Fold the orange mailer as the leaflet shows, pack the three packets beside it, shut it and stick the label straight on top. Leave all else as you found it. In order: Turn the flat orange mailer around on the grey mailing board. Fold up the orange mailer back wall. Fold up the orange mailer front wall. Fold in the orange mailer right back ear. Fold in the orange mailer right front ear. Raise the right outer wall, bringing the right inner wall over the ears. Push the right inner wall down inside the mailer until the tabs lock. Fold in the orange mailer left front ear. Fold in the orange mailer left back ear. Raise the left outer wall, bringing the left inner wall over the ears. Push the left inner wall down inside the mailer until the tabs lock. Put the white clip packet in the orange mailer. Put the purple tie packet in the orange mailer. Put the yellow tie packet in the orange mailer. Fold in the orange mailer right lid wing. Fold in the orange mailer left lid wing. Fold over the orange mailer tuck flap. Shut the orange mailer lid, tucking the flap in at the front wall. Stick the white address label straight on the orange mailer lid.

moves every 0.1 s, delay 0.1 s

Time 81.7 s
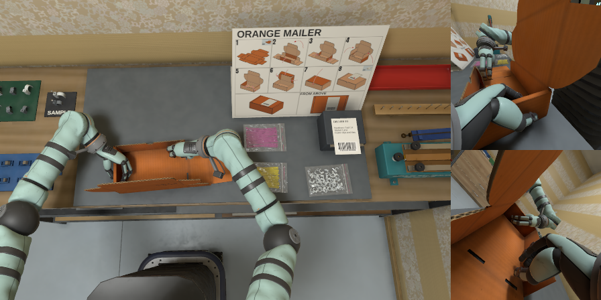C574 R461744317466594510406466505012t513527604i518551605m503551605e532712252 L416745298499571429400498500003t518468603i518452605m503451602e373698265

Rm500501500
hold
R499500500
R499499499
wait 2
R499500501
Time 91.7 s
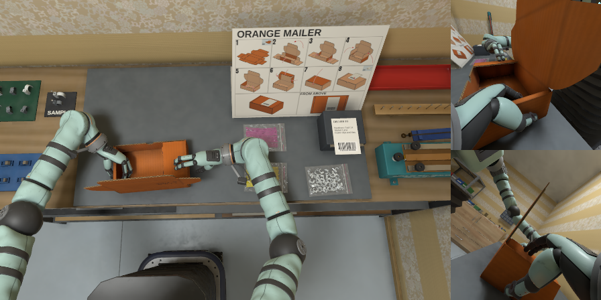C574 R469737304433572482426433505066t513500605i518578605m504580605e536715246 L416745298497570428400496500004t517468604i518452605m503451602e375698264

R488500497490499493500e500492509
Rm500498500
hold
hold
Rt500505500i500496500m499500500
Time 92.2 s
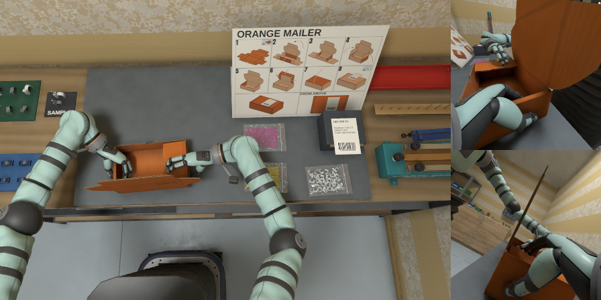C574 R464738302441575470420441512066t513500605i518578605m504580605e536713249 L416745298497570428400496500004t517468604i518452605m503451602e375698264

hold
Rt500505500i500496500
Rt500499500i500496500
Ri500496500
Rt500502500i500501500
Rt500509500i500497500m500498500
hold
Ri500495500m500497500
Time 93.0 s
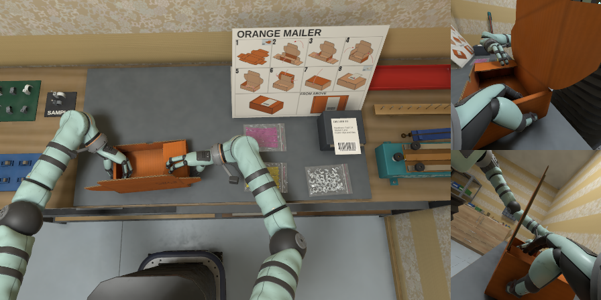C574 R465738302441575470420441512060t512504604i518573605m503581605e536713249 L416745298497570428400496500004t517468604i518452605m503451602e375698264

Ri500495500m500496500
R498500501498499497500t501507500
R497502502495497493500t501508500m500497500
R497504503493496490500i500496500m500497500
R497504503492496488500t500508500m500497500
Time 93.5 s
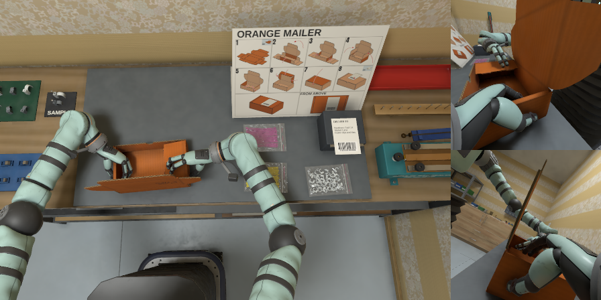C574 R465739302447577465416448513055t513506604i518570605m503577605e536711251 L416745298497570428400496500004t517468604i518452605m503451602e375698264

R497504502492496489500t499508500i500496500m500497500
R498503501492496490500m500497500
R499503501492495491500t499507500i499496500m500496500
R499504501493495491500m500496500
R499504500493496491500t499506499i500496499m500496500
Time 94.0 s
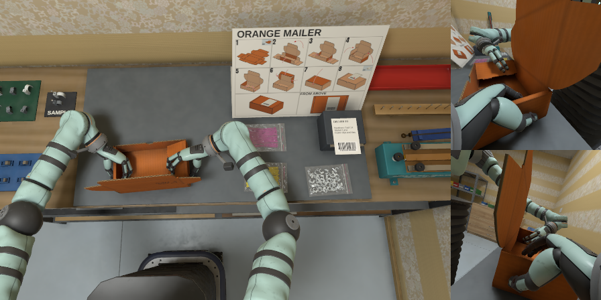C574 R465741303465579449407466511046t513512605i518566606m503574605e531704259 L416745298497570428400496500004t517468604i518452605m503451602e375698264

R500503500493496492500t499506499i500496499m500496500
R500503500494496493500i500495499m500496500
R500502500494496494500t499505500i500495500m500496500e484496508
R501502500494496494500t499506500i500494500m500496500
R501502500495495494500t499507499i500493499m500495499
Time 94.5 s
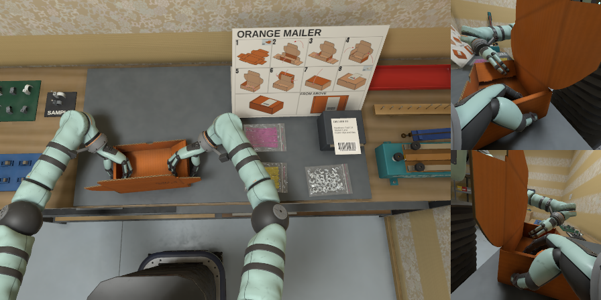C574 R466742302480576438402480508037t513517604i518563605m503570605e524700264 L416745298497570428400496500004t517468604i518452605m503451602e375698264

R501502499496495494500t499508499i500492499m500494500e483496506
R502502499496495494500t500508498i500491498m500494499
R502501500497495494500t500508498i500491498m500495499
R501500500498495494500t500508498i500490498
R501500500498496495500t500508498i500491498m500497500e485496504
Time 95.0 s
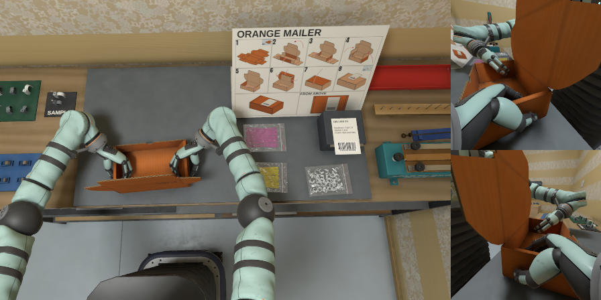C574 R467743302494572431400491500022t513525603i518557604m503563604e515697268 L416745298497570428400496500004t517468604i518452605m503451602e375698264

R502500499498496495500t500508498i500490498m500497500
R502500499499495495500t500509498i500488497m500496500
R501499499500495496500t500510497i499487496m500496499
R501498499500496496500t500511497i499486496m500495499
R501497499500497496500t501512496
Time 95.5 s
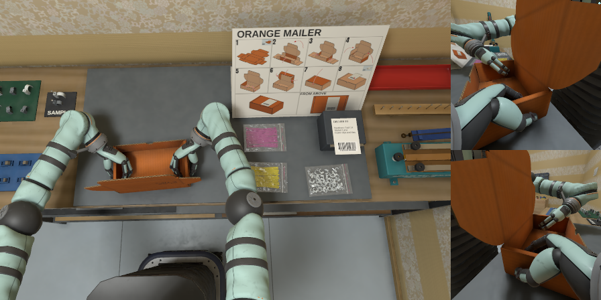C574 R468743302505571430400499492018t512527603i517556604m503561604e509694270 L416745298497570429400496500004t517468604i518452605m503451602e375698264

R502498499500497497500t501513496i500485496m500495499
R502499499t501514495i500484495
Rm500494499
Rt502515494i499483494m500494498
Rt502516494m500493498
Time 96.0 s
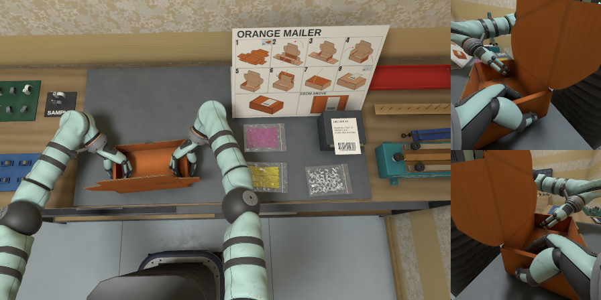C574 R468742302509570430401502489018t512528603i518556605m503561604e507693271 L416745298497570429400496500004t517468604i518452605m503451602e374699264

Rt502517493i499482494
Rt502518493i500481493
Rt502519492m501492498
Rt503520492i500480493
Rt503521491i500480492
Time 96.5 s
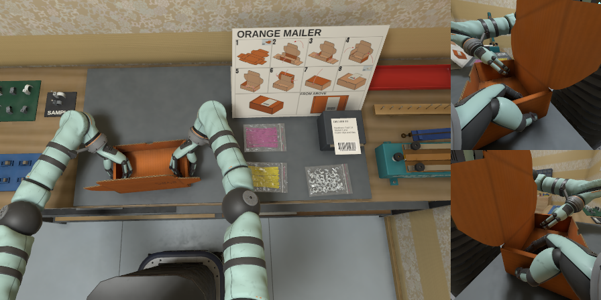C574 R468743302509570430401502489017t512528603i517555605m503560604e507693271 L416745298497570429400496500004t517468604i518452605m503451602e374699264

hold
Rt503523490i499479492m500491497
hold
Rt503524489i497478491m500491497
Rt503525488
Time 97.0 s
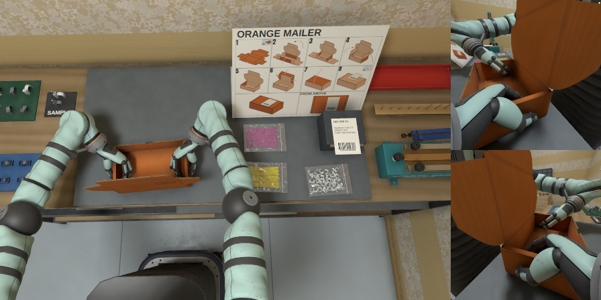C574 R468743302509570430401503489013t513529603i518553604m504557603e507693271 L416745298497570429400496500004t517468604i518452605m503451602e374699264

Rt504528486i500476489m500491497
hold
Rt506528486i502477490m500493498
Rt505527485i500479490
Rt505529483m500496499
Rt505531482i499477488m500494498
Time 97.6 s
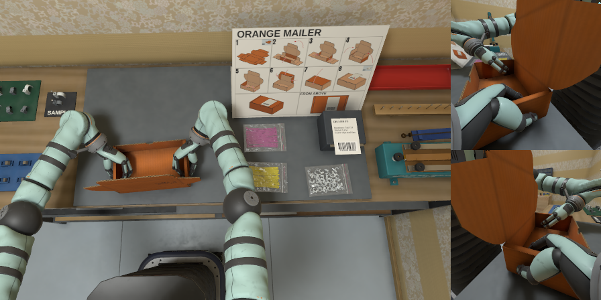C574 R469743302510571430401503489004t512532603i517548604m503550601e507693271 L416745298497570428400496500004t517468604i518452605m503451602e374699264

Ri499476488
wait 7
R499499498
R500499496500501500500 L499507493493500501500 B502498503
R501500494 L499507492493501501500 B504495507
R502500492500502501500m501494497 L501507492494502500500 B506492511
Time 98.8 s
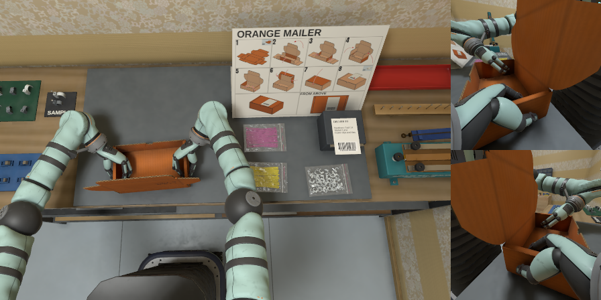C574 R468742302510571430401503489003t512532603i517547604m503549602e509694271 L416745298497570428400496500004t517468604i518452605m503451602e375699264

R502500490500503500500 L501507490494502500500 B507491513
R502500490500503500500 L501507490493502500500 B508491514
R502499491 L501507490493502500500 B508491513
R502499492499502500500 L500507491494502500500 B506492511
R501499494 L500507493 B504494508
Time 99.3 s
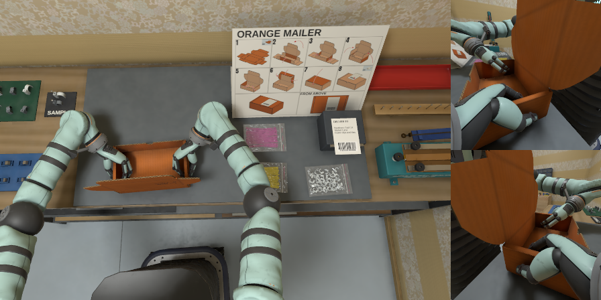C574 R469743302510571430401503489003t513532603i517548604m504549602e520699274 L416745298497570428400496500004t517468604i518452605m503451602e375700264

hold
R500499499500500500500
hold
hold
hold
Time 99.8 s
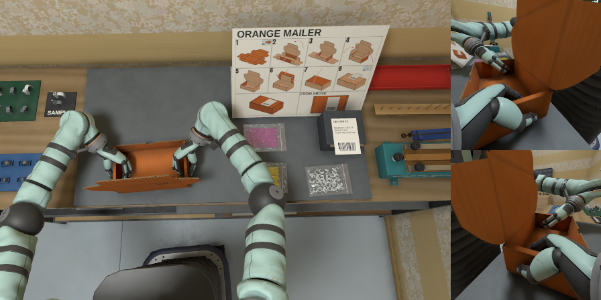C574 R469742302510571430401503489003t512532603i517548604m504549602e523700275 L416745298497570429400496500004t518468604i518452605m503451602e375700264

R500504500t504528485i499480490 L499503498497499500500t499473486i499518491m500502499
R500508500499499500500t503522490i499484493m500496498 L497505496494499501500t499477489i499515493m500501500
R500507499498499500500t502518493i499487495m500497499 L497506495491499501500t498481491i500513494m500500501
R500508499t500515494i500489495m500498499 Lt498483493i500512496m500499501
R500510500497500499500t501516494i501489496m500501502 Lt498484494i499511496
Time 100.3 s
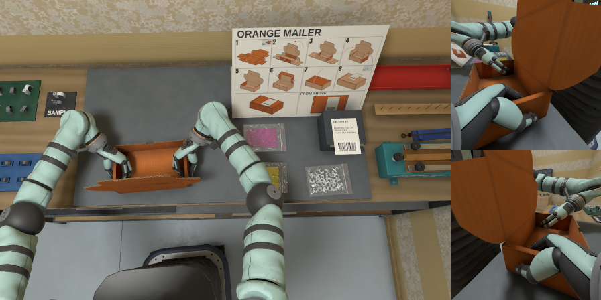C574 R469744302509570429401502489004t514532603i516548605m504549602e521700276 L416745298496569427400495500004t516468604i518451605m503450603e376699264

R500511499496500499500t501514494i501490496m500502501 Lt498486494i499510496
R501513499495500499500t500513495i500491497m500502501 Lt499486495m500499500
R501513499i499492497 Lt499487495i499510496
R501513498t498512496 Li500509497
R501512498493501498500i499493497 Lt499488495
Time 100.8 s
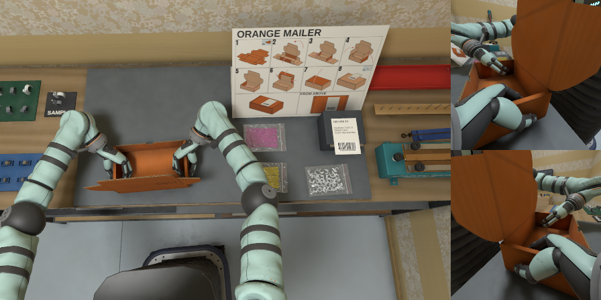C574 R468745302510570429401502488006t517531603i518548605m504551603e518699276 L416745298496568427400494500005t515468604i517451605m503449603e377699265

hold
R499501502500500500500 L499501502500500500500
hold
R499501501
hold
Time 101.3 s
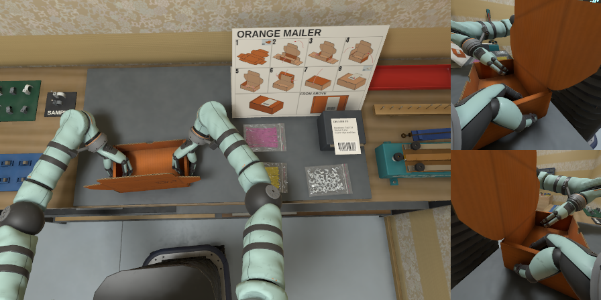C574 R468745303510573432401502487006t518531604i517548604m504551603e520700276 L416745299495570429400494501006t516468604i518451605m503449603e375699264

Rt497512496
R500498499t499506498i500496499 L500499498t499494498i500505499
R500493499t501500500i501500500 L500497498t501500500i501500500
R499491499t501499500i500501500m500501500 L499496498t500501500i500499500m500499500
R500494498t501498500i500501500m500502500 Lt500501500i500498500m500498500
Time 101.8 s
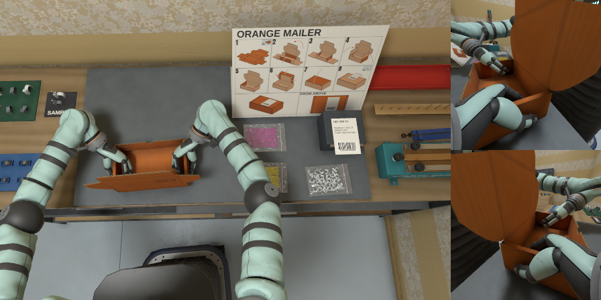C574 R468744304510571430401502488007t517530604i517549605m504551603e520699276 L416744299496569428400494500007t516469604i518450606m503449603e375699264

Rt500498500i499502500m500503500 Lt500502500i499498500m500497500
Rt500498500i500502500m500504500 Lt500503500i500498500m500496500
Rt498490500i500510500m500510501 Lt499510500i500491500m500491501
Rt497486500i500514500m500513501 Lt498515500i500487499m500486501
Rt497488500m500509501 Lt497513500m500490501
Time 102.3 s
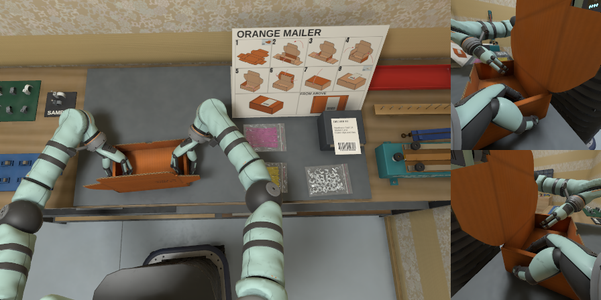C574 R468742303510571430401502488017t517525604i517554605m504557604e521699276 L415744299496568427400494500017t516474604i518445606m503443604e374699264

Rt497493500i500506500m500504501 Li500494500m500496501
R500498498
R501498496
R501498496 L500498498
hold
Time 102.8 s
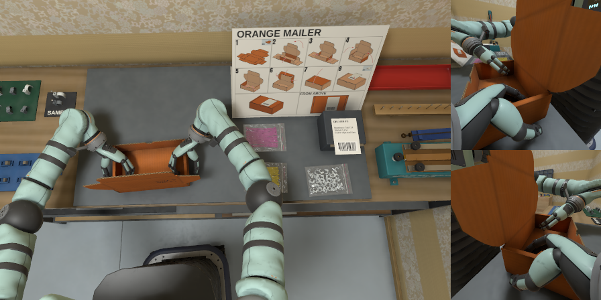C574 R468742303510571430401502488039t513513604i517565605m504566605e522699276 L415744299496568427400494500040t513486604i518434605m503434605e374699264

L500499498
hold
hold
R499479510513500501500t500494500i501506500m500505500 L499481506511496499500t499501500i500499500m500499500
R502460520525501502500t500489500i501512500m500511500 L498463513522492497500
R521462515526501502500t500484500i500516500m500515500 L494459512523490496500
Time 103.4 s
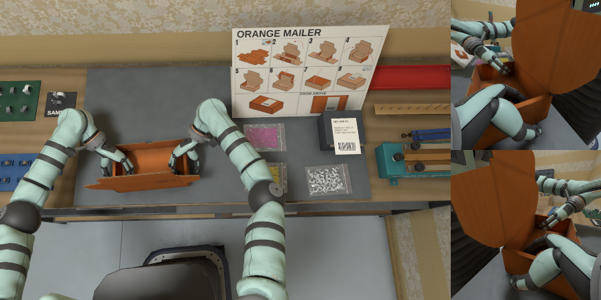C574 R468739305509576436401502488042t513512604i517566605m504567605e524698276 L416741300498573432400495497040t513487604i518434605m503434605e371699263

R542474505521501502500t500483499i500514500m500517500 L490462507520487495500t500501500
R555486498514502502500t500488499 L487470500515483491500
R561495493508501502500i500506500 L484478493509479487500
R562498491506501501500 L481482489505477485500e476524458
R562499491506501501500 L480485487503477485500e482525455
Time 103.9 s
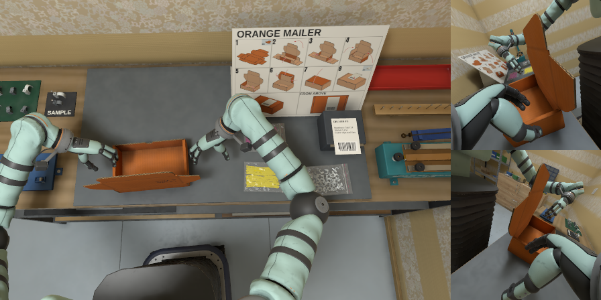C574 R490727309505594466400502492080t513492604i518586605m504587605e549694267 L411724304524590463406513470042t513488604i518434605m503433605e352703249

R563499491505501501500 L481487485502477484500
R564499491505501501500e529495470 L482487485502477484500
R564499490506502501500 L482487485503477484500
R563500490506502501500 L483488485503477484500
R563500491506501501500 L484488484502477484500
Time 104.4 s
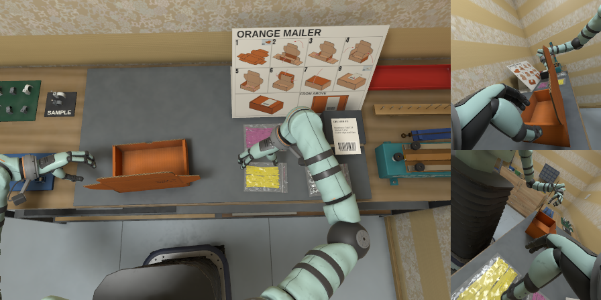C574 R525727305502598478400500495080t513491604i518587605m504587605e569691250 L402716297560579487435539435042t513488604i518434605m503433605e345716223

R563499491506501501500 L485488482502478484500e517523452
R563499491506501500500 L492490477502480486500e524523451
R563500491506501500500 L499492473502483488500
R563502491506502501500 L501494481501490493500
R559508491506502501500
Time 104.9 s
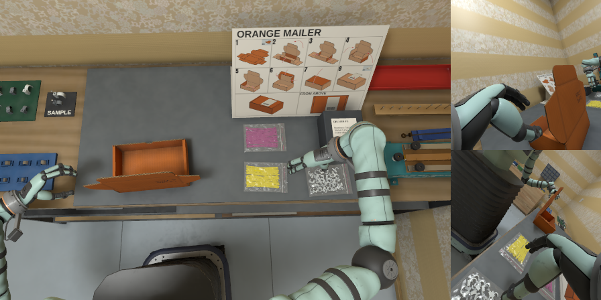C574 R560727301499600490400499497080t513491604i518587605m504588605e578685237 L397710287578560518477555420042t513488604i518434605m503433605e354728196

R542527494504501500500 L500500500500500499500
R523543497e487524507
R509531498
R501511497500500500500
hold
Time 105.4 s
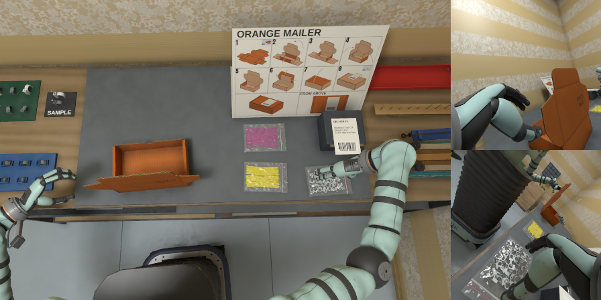C574 R579740299498600497400498499080t513491604i518587605m504588605e576691238 L397709286579558521481555419042t513488604i518434605m503433605e355728193

R499499498
hold
hold
hold
L499499499
